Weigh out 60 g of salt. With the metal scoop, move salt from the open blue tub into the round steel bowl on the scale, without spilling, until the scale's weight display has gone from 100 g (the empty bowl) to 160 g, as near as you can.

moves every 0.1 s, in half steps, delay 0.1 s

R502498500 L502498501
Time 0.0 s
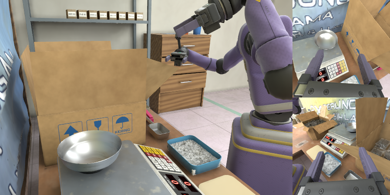C519 R531537491466507406406499534068e601549532 L517503390414550509506492599068e572524356

L502502501
R502496501e494506501 L502508500e491512504
Re491514506 L502516500e483524506
Re490520509 L500524502e483530506
Re488522509 L502530501e485536506
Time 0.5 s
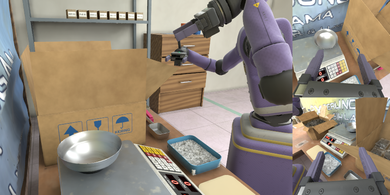C519 R531537491466507406406499534068e600551533 L517507390414550509506492599068e571528357

R504496499e488524511 L502532501e485540506
Re486526512 L502534500e485540506
Re486524510 L504532499e485538506
R502498501e485522508 L504528501e487532505
R502500501e489518505 L504522501e489526505
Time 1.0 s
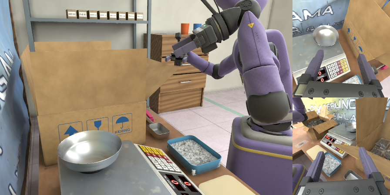C519 R531536490466507406406499534068e598557536 L517516390414550509506492600068e567539359

Re490514502 L504514499e489518505
Le492512502
hold
hold
hold
L501508506501504496500
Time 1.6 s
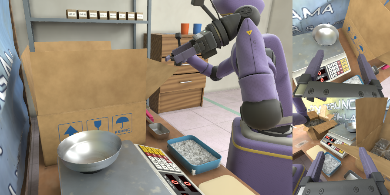C519 R531536491466507406406499534068e596560537 L517519390414550509506492599068e564544360

L501518510502506491500
L499526513503510489500e516508496
L498534517504512484496e519506495
L497544521503516479500e514508497
L498554525504520476494
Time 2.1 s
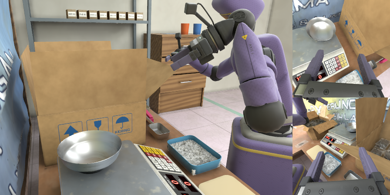C519 R531536491466507406406499534068e596560537 L516525393420557517512489599068e567545359

L499558527506522476500
L500560531506522476497
L501564535505524478500
L504566540503528481497
L509568545501530487500
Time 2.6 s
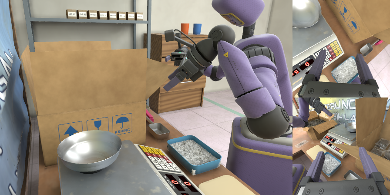C519 R531537491466507406406499534068e596560537 L515542401440572535529480593059e570550360

L515572550500532494497
L519576557500534498500
L521578561500534502497
L522578563499536504500
L522576564498536507496
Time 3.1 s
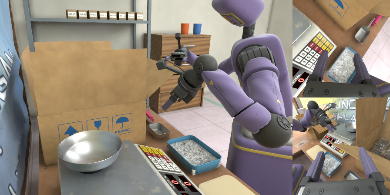C519 R531537491466507406406499534068e596560537 L518563416458575551555477580050e575558363

L522574564496534509500e499502502
L523570566494530510500e479478491
L523566568490526511500e452470491
L523560568485520514495e441492511
L523554568480514517500e444530539
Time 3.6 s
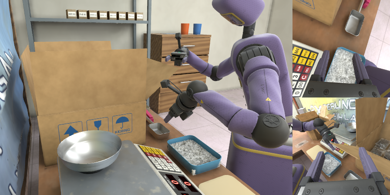C519 R531537491466507406406499534068e596560537 L524583435469576558578485561046e572557363

L522546573476508520500e453558566
L519540576475506523500e460570586
L518536578473504525495e465566599
L515534577471502524500e463552606
L511530576471502524500e470540609
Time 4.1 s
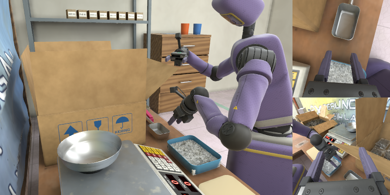C519 R531537491466507406406499534068e596560537 L529597455458580543582514555036e560571382

L502524572472502521500e470524609
L493520570472500521496e471512606
L482514566470498520500e479502606
L472508563469498518500e487494602
L467504558471498518500
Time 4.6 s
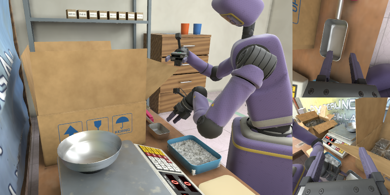C519 R531537491466507406406499534068e596560537 L527604476441579519576546546032e553577412

L466504554473498515500
L470502547476498512500
L474502537480498511497
L480502528485500508500
L486500518491500504500
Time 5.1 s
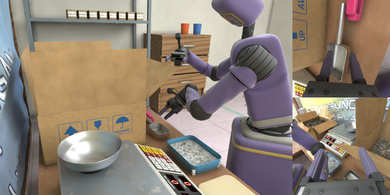C519 R531537491466507406406499534068e596560537 L519605490430571499567567533032e552572435

L494500508
L500500500498500500500
hold
hold
hold
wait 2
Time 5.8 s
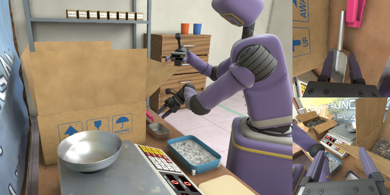C519 R531537491466507406406499534068e596560537 L517606493428569495565570530029e552570439

hold
L501496498
L501496496
hold
L501498498
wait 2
L495502497
L489508499
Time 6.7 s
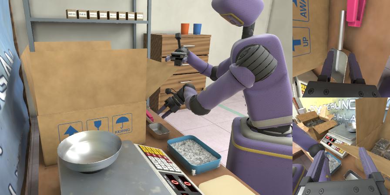C519 R531537491466507406406499534068e596560537 L517605493428569495565570530029e552570439

L483516498
L477520498
L472522497500498502500
L470522497
L472522497
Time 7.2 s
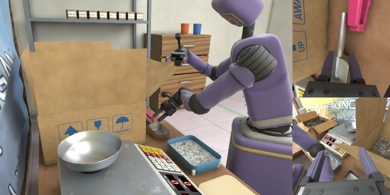C519 R531537491466507406406499534068e596560537 L511611493428569494565570530029e552569440

L474520496
L481516497500500502500
L489510499
L495502497500500500500
hold
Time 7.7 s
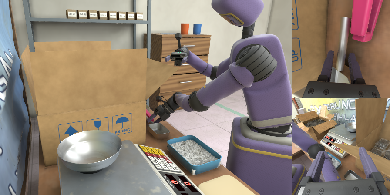C519 R531537491466507406406499534068e596560537 L504616492427568494564571530029e552567443

L501498498
L501498498500500500471
hold
hold
hold
hold
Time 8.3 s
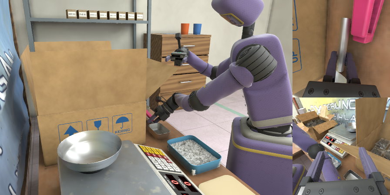C519 R531537491466507406406499534068e596560537 L504616492427568494564571530015e552567443

hold
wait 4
R503492497 L501490498
R503478497500500502500e498480499 L501476498500500502500e506476507
R503462497e499460496 L501458498e511454510
R503452497e499452494 L503448497e511446510
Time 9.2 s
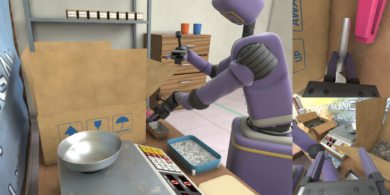C519 R531532491466507406406498534068e597555537 L504611493427568494563571531015e553562443

R501450498e494452493 L503448497e508448508
R500454498e494456493 L501452496e510450508
R500464498e498460490 L503464495e516450513
R501480498e499470490 L505480497500500498500e519454520
R501496498500500498500 L503494497
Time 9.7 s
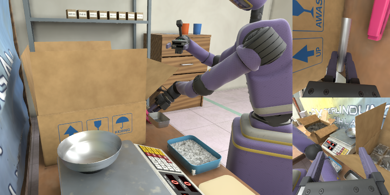C519 R531521491466507406406498534068e597545536 L504601493427568494563571531015e555552444

hold
hold
hold
L503494495
L505492495502500501500
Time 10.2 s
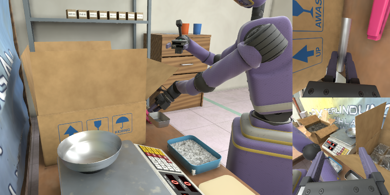C519 R531522491466507406406499534068e597544535 L504602493427568494564571530015e556549446

L507488494507502502500
L510484491512504505500
L514480490517504508500
L517476487521504509500
R501498498 L521472486525506510500
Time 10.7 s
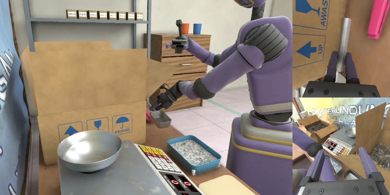C519 R531522491466507406406499534068e597544535 L507597491424564505561570538015e554554435

L525468483528508514500
L526466481531508515500
L527468477533508514500
L529468474533508514500
L531468474533508514500
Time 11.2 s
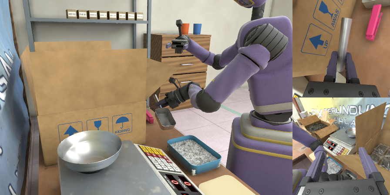C519 R531522491466507406406499534068e597544535 L514590486418551526557564551015e553559420

L530470472532506513500
L529472468530506513500
L531474466531508515500
L532474463533508514500
L531474461533506514500
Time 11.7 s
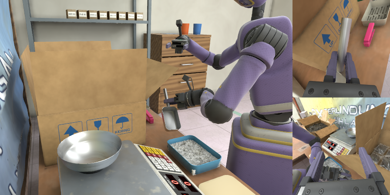C519 R531522491466507406406499534068e597544535 L522582478415530544553553566015e557561403

L529476458532504513500
L524478455532504513500
L521480451534502512500
L517480446533498510500
L514482443533498508500
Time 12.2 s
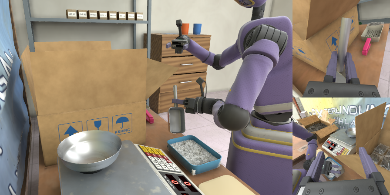C519 R531522491466507406406499534068e597544535 L530576465415504553551536578015e562559388

L514484441535496508500
L513486439535496508500
L513488437535496508500
L513492439535494508500
L512496441533494508500
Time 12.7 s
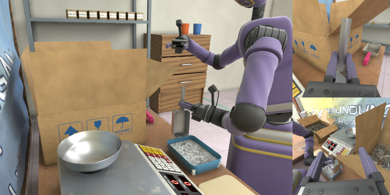C519 R531522491466507406406499534068e597544535 L534572449414482548547512587015e567555378

L511496446531496507500
L511498452526496506500
L509498461522496505500
L505500472515496502500
L504500483509496502500
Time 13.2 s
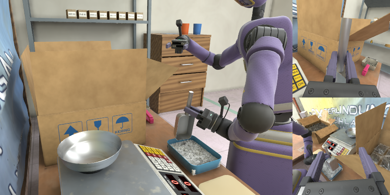C519 R531522491466507406406499534068e597544535 L537572436415466540545492589015e570553374

L502498491
hold
L500498500500500500500
hold
L500504500
L500514500
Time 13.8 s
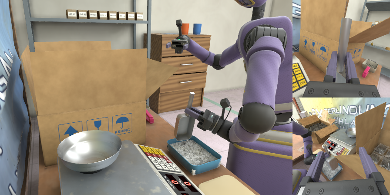C519 R531522491466507406406499534068e597544535 L537572434414465538544490589015e570553374

L502526500
L502536500498500499500e499516519
L503538497495500497500
L506534492491500496500
L511526485486500495500
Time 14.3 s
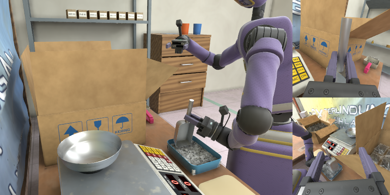C519 R531522491466507406406499534068e597544535 L537580434414466538543491590015e571557377

L513518478484500496500
L514512474484500496500
L515506469486500495500
L516504467489498497500
L516502467491498498500
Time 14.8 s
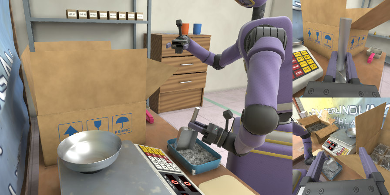C519 R531522491466507406406499534068e597544535 L540584429413474542544499590016e573554373

L514500472489498499500
L509498479487498499500
L502498491481500497500
L496498507473500492500
L492498517469498491500
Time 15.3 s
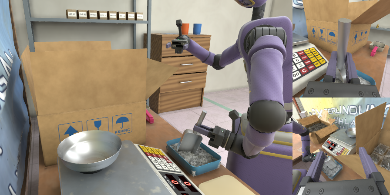C519 R531522491466507406406499534068e597544535 L543585423412482544544507590016e573550369

L489500521467498492500
L488500526467500490500
L489498530465500490500
L488496534465500490500
L486494534467500490500
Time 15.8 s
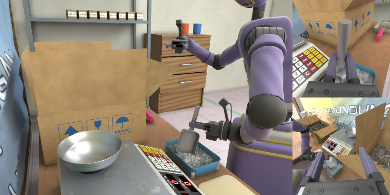C519 R531522491466507406406499534068e597544535 L540585429411505546545529585016e571546367

L484490535469502491500
L480486536471502493500
L479486532476500494500e477506516
L484488525482500494500
L492492517489502497500
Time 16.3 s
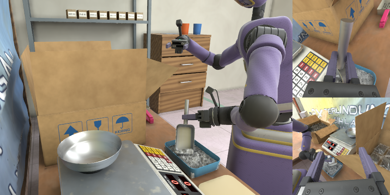C519 R531522491466507406406499534068e597544535 L535583439413526541549547574015e567547369

hold
hold
hold
hold
hold
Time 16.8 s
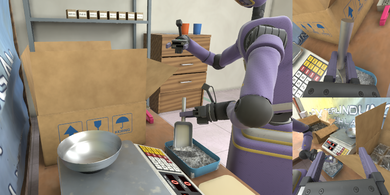C519 R531522491466507406406499534068e597544535 L534582441413530540550550571015e566548371

L502498500
L502498501
hold
hold
hold
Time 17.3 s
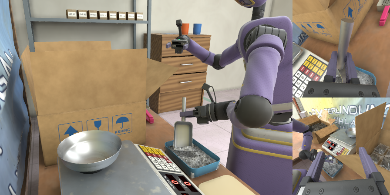C519 R531522491466507406406499534068e597544535 L534582441413530540550549571015e566548371

hold
L499494496504496501500
L499488494513492501500
L499484494523488500500
L498482492527486499500
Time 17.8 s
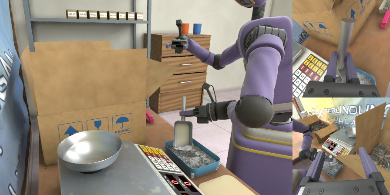C519 R531522491466507406406499534068e597544535 L533580440412527539547545576015e566548371

L499482488529484501500
L499482486533482500500
L500484485533482500500
L502486485532482502500
L506492482532482502500
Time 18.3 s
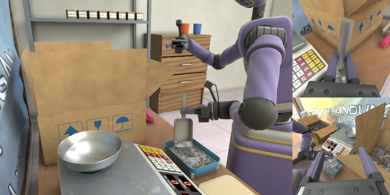C519 R531522491466507406406499534068e597544535 L533576437406516531533519592015e569550371

L510496481530482505500
L512502481531480507500
L515506478531480507500
L517510479529482507500
L518514481526484506500
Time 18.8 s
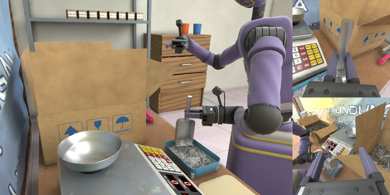C519 R531522491466507406406499534068e597544535 L536577432401504516516491598015e574554373

L514520480519488503500
L512526481513492503500
L512526481504496501500
L512522481495498497500e498498499
L514516480486500495500
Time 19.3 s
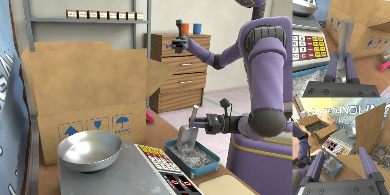C519 R531522491466507406406499534068e597544535 L539583426400499508508479597015e578557375

L514510482480500493500
L512506483477500491500
L514504482477500491500
L515502480480500493500
L515500478482500494500
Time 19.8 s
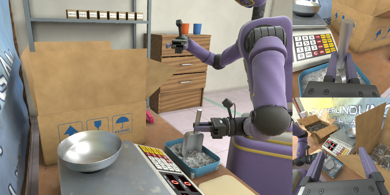C519 R531522491466507406406499534068e597544535 L543585421401508508507498600015e578553371

L510500483480500495500
L504500491478498493500
L499498504475498492500
L493496514471500491500
L491496521468500489500
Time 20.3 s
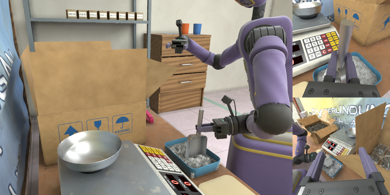C519 R531522491466507406406499534068e597544535 L544585420401516505507516598015e579552370

L492498525468500489500
L490496527468500489500
L487494532468502489500
L488492534468502489500
L486488534470500489500
